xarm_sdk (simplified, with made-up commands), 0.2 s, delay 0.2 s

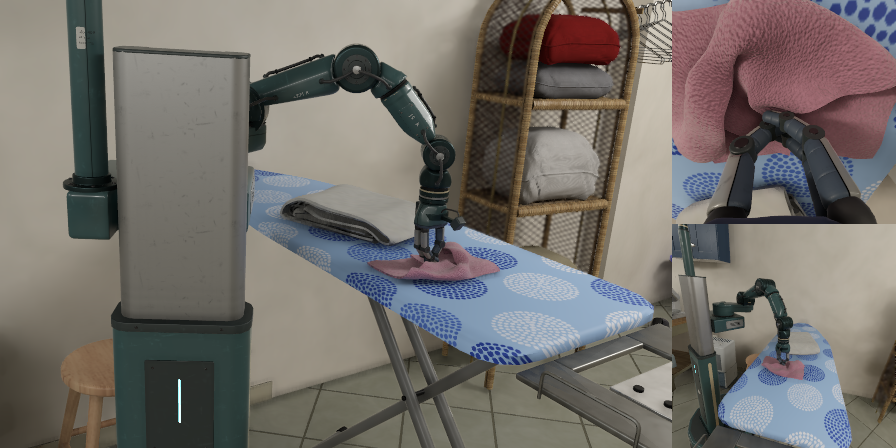R 152 -464 917, 1 -1 -100, -53 85 -2, 0, tips 0 2 115, 10 -13 117, -10 -12 117. Camera -1167 -163 1385, 95 -8 -29, -6 -100 6
arm.set_servo_cartesian([152.1, -463.8, 917.4, -179.0, 0.1, -148.0])
arm.set_gripper_position(0)
arm.move_thumb(0.0, 2.3, 115.5)
arm.move_index(9.7, -13.4, 116.7)
arm.move_middle(-9.7, -12.3, 117.1)

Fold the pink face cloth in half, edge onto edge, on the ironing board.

arm.set_servo_cartesian([151.5, -462.9, 921.5, -179.1, -0.2, -148.1])
arm.set_gripper_position(294)
arm.move_thumb(0.0, -50.1, 122.6)
arm.move_index(9.7, 1.7, 123.9)
arm.move_middle(-9.7, 1.3, 123.7)
